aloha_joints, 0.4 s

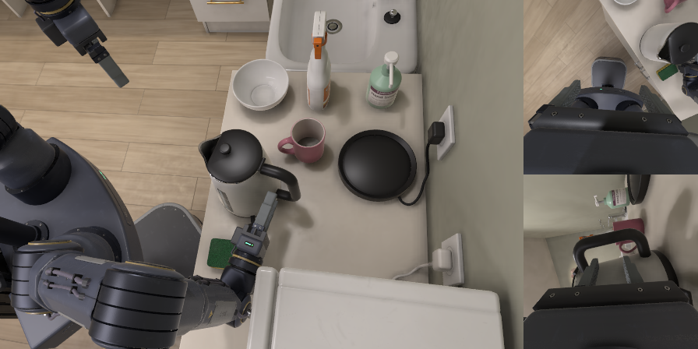R joints 37 42 -16 119 -78 -86 99, 469 -315 111, 86 50 0, -3 6 -100, 45. L joints -49 23 -7 74 -12 97 43, 377 1 368, 0 0 -100, 0 -100 0, 110. Torso joints 548. Camera 392 -547 840, 12 37 -92, 79 -60 -14
[-0.856, 0.408, -0.115, 1.288, -0.211, 1.688, 0.746, 1.00, 0.641, 0.724, -0.272, 2.072, -1.362, -1.496, 1.729, 0.41, 0.548]

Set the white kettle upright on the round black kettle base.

[-0.856, 0.408, -0.115, 1.287, -0.211, 1.688, 0.746, 1.00, 0.583, 0.744, -0.230, 2.037, -1.287, -1.433, 1.735, 0.45, 0.548]
